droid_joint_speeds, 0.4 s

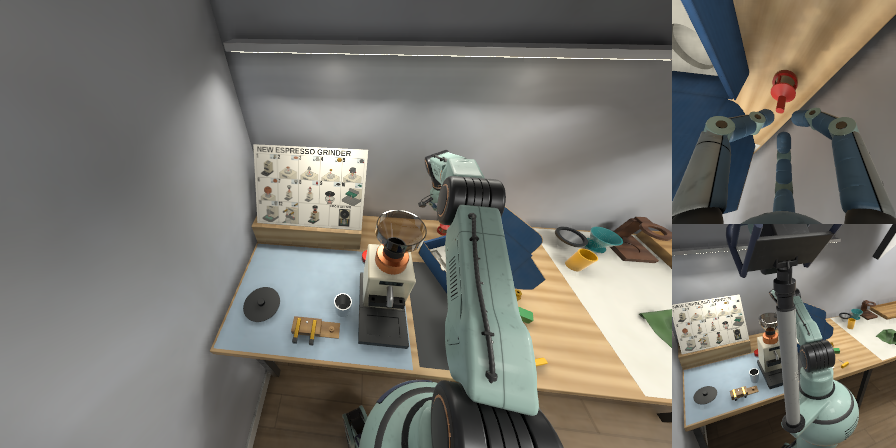R joints 30 63 46 -24 61 7, 565 -442 923, -9 -41 -91, 91 -41 9, 24, tips 0 -21 146, 16 9 145, -17 10 145. Torso joints 304. Base. Camera 47 186 1557, 66 -20 -72, -29 -96 0

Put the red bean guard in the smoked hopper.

[0.02, 0.09, -0.08, -0.02, -0.01, -0.02, 0.79, 0.000, 0.000, 0.000, 0.000, 0.000, 0.000, 0.000, 0.000, 0.000, 0.000, 0.000, 0.000, 0.000]
